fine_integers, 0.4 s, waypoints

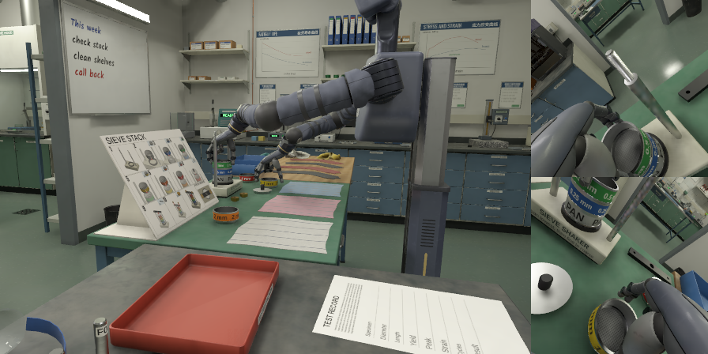R 496 -223 854, 0 0 -100, 100 -1 0, 96, tips 15 -9 124, 24 103 125, 7 103 126, -10 41 66, -21 40 59. L 650 -56 950, 1 0 -100, -100 1 -1, 70, tips 15 -5 125, 24 -90 126, 6 -91 125, -10 -42 56, -22 -42 51. Base. Camera 117 1311 1150, 25 -95 -18, -97 -25 1
49628,-22284,85360,-22296,-22108,11,9600,1483,-948,12354,2415,10264,12508,658,10276,12575,-1010,4074,6636,-2111,3957,5925,64973,-5560,95020,-22062,22314,-77,7040,1511,-509,12482,2358,-9017,12564,629,-9080,12530,-1006,-4248,5613,-2192,-4169,5094,0,0,0

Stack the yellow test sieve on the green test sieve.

49652,-22260,85334,-22211,-22211,3,7034,1483,552,12454,2415,8964,12608,658,9176,12575,-1012,4072,6641,-2172,3958,5947,64979,-5547,94848,-22218,22215,-7,5789,1510,-400,12482,2360,-9127,12561,627,-9196,12525,-976,-4230,5619,-2157,-4169,5089,33,0,-12
